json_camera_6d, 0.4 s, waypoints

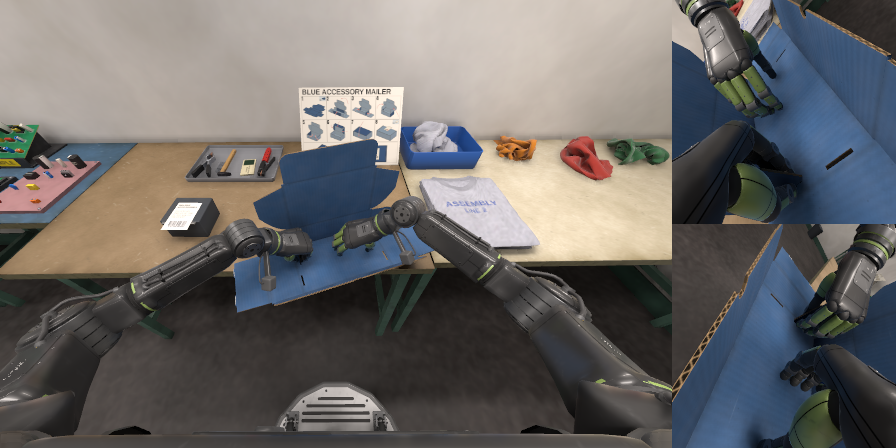R 54 78 691, -5 43 90, -99 9 -10, 70, tips 15 4 125, 21 89 126, 4 89 125, -12 90 122, -27 91 108. L -105 100 672, -9 46 88, -92 30 -25, 0, tips 14 -38 123, 20 -51 124, 4 -50 125, -12 -50 121, -28 -50 108. Base. Head 0 48. Camera 583, 0 -67 -74
{"right": {"position": [0.054, 0.078, 0.691], "rotation": [0.120, 0.898, -0.424, -0.991, 0.085, -0.100], "gripper": 0.070, "thumb": [0.015, 0.004, 0.125], "index": [0.021, 0.089, 0.126], "middle": [0.004, 0.089, 0.125], "ring": [-0.012, 0.090, 0.122], "little": [-0.027, 0.091, 0.108]}, "left": {"position": [-0.105, 0.100, 0.672], "rotation": [0.382, 0.836, -0.394, -0.919, 0.301, -0.252], "gripper": 0.000, "thumb": [0.014, -0.038, 0.123], "index": [0.020, -0.051, 0.124], "middle": [0.004, -0.050, 0.125], "ring": [-0.012, -0.050, 0.121], "little": [-0.028, -0.050, 0.108]}, "base": [0.000, 0.000, 0.000], "head": [-0.002, 0.836]}

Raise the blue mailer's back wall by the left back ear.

{"right": {"position": [0.048, 0.086, 0.692], "rotation": [0.020, 0.899, -0.438, -1.000, 0.012, -0.021], "gripper": 0.071, "thumb": [0.015, 0.005, 0.124], "index": [0.023, 0.091, 0.126], "middle": [0.004, 0.089, 0.125], "ring": [-0.012, 0.090, 0.122], "little": [-0.028, 0.092, 0.108]}, "left": {"position": [-0.116, 0.100, 0.690], "rotation": [0.279, 0.862, -0.424, -0.957, 0.211, -0.201], "gripper": 0.000, "thumb": [0.018, -0.066, 0.110], "index": [0.020, -0.040, 0.119], "middle": [0.005, -0.042, 0.121], "ring": [-0.012, -0.048, 0.120], "little": [-0.027, -0.049, 0.108]}, "base": [0.000, 0.000, 0.000], "head": [-0.002, 0.836]}
